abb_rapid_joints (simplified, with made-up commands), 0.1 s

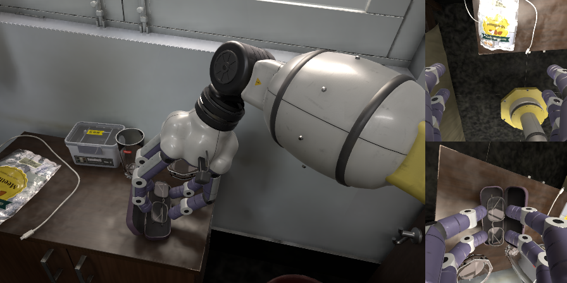R joints 107 39 -98 80 -63 73 119, 853 -228 55, -5 42 -91, -12 90 42, 37, tips 29 -31 235, 29 32 235, -29 31 235, -29 -32 234. L joints 125 29 -94 86 -70 98 -44, 769 194 278, 0 0 -100, -21 -98 0, 202, tips 29 117 235, 29 -117 235, -29 -117 235, -29 117 235. Torso joints 186. Camera 409 -320 575, 78 -1 -62, 4 -100 7
T_ROB_R: MoveAbsJ [107.2,38.6,-98.3,79.5,-63.1,73.2,118.8], v10, fine, tool0;
T_ROB_R: g_MoveTo 37.0;
T_ROB_R: Set_thumb [29.5,-30.8,234.6];
T_ROB_R: Set_index [29.5,31.8,234.7];
T_ROB_R: Set_middle [-29.5,30.7,234.6];
T_ROB_R: Set_ring [-29.5,-31.6,234.4];
T_ROB_L: MoveAbsJ [124.8,28.9,-94.2,86.5,-69.8,98.5,-43.6], v10, fine, tool0;
T_ROB_L: g_MoveTo 201.7;
T_ROB_L: Set_thumb [29.5,116.8,234.6];
T_ROB_L: Set_index [29.5,-116.7,234.6];
T_ROB_L: Set_middle [-29.5,-116.6,234.6];
T_ROB_L: Set_ring [-29.5,116.8,234.5];
Set_torso [186.3];

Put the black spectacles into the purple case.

T_ROB_R: MoveAbsJ [107.6,38.8,-97.5,79.0,-62.0,74.3,118.3], v80, fine, tool0;
T_ROB_R: g_MoveTo 61.3;
T_ROB_R: Set_thumb [29.5,-47.9,234.5];
T_ROB_R: Set_index [29.5,47.9,234.7];
T_ROB_R: Set_middle [-29.5,48.2,234.5];
T_ROB_R: Set_ring [-29.5,-48.7,234.4];
